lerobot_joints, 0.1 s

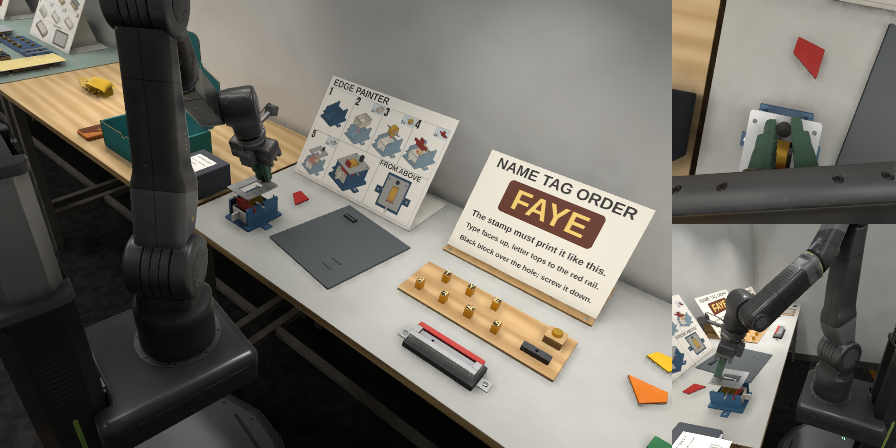R joints -47 16 113 -15 32 33, 405 233 111, 33 16 -93, 43 -90 0, 14. Torso joints 343. Camera -159 -689 714, 55 62 -57, 78 -62 7
{"j1.pos": -46.9, "j2.pos": 15.8, "j3.pos": 112.9, "j4.pos": -14.8, "j5.pos": 32.0, "j6.pos": 32.6, "grip.pos": 13, "t1.pos": 342.5}

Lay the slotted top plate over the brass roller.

{"j1.pos": -47.2, "j2.pos": 16.6, "j3.pos": 113.4, "j4.pos": -15.2, "j5.pos": 30.9, "j6.pos": 33.4, "grip.pos": 0, "t1.pos": 342.6}
